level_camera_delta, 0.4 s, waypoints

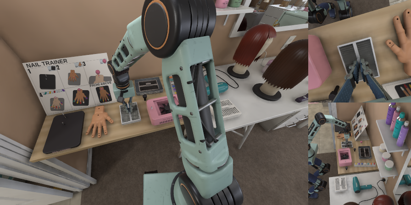R -146 555 439, 0 100 -1, -96 0 -27, 7. Base. Camera 598, 0 75 66, 100 0 0

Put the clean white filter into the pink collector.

R529403502500461500493 B500500500
